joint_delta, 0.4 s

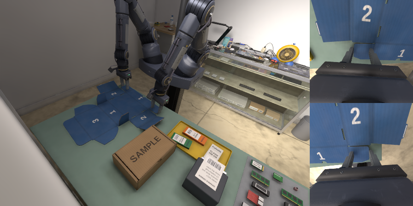R joints -18 46 -17 122 -14 15 28, 371 -141 842, 1 8 -100, -13 -99 -8, 47. L joints -11 47 -13 114 -17 23 10, 412 164 842, -1 -8 -100, -13 -99 8, 47. Torso joints 566. Base. Camera 958 497 1405, -66 -42 -63, -60 80 10

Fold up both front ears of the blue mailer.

R458453507498515554519499 L465456511507514545517499 B500500500
